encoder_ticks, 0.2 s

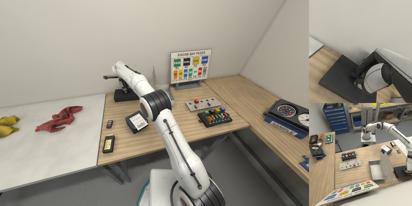R joints -34 48 51 -33 56 16, 764 443 78, -1 -1 -100, 98 20 -1, 9, tips 21 50 176, 33 81 178, 9 81 178, -14 60 80, -31 59 73. Torso joints 430. Base. Camera 24 161 640, 72 2 -69, 3 -100 0
1656,2594,2629,1667,2686,2232,9,21,50,176,33,81,178,9,81,178,-14,60,80,-31,59,73,430,0,0,2048

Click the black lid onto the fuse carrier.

1656,2593,2616,1667,2703,2221,0,26,94,157,29,60,169,7,60,167,-14,60,80,-31,59,72,430,0,0,2048
